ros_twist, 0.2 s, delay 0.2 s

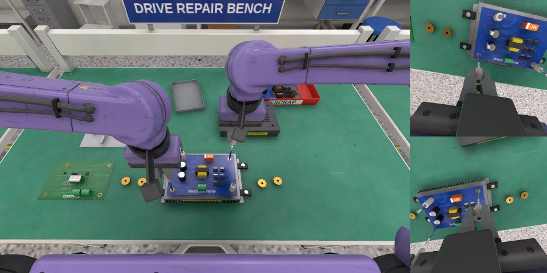R 394 -77 174, 0 0 -100, 0 -100 0, 14. L 294 94 174, 0 0 -100, 0 -100 0, 13. Base. Head 0 56. Camera 121 0 573, 57 0 -82, 0 -100 0

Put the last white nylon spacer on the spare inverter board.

right_twist: {linear: {x: 0.000, y: -0.004, z: -0.033}, angular: {x: 0.00, y: 0.00, z: 0.00}}
right_gripper: {position: 0.009}
left_twist: {linear: {x: 0.002, y: 0.002, z: -0.036}, angular: {x: 0.00, y: 0.00, z: 0.00}}
left_gripper: {position: 0.004}
cmd_vel: {linear: {x: 0.000, y: 0.000}, angular: {z: 0.00}}
head: {pan: 0.00, tilt: 0.00}
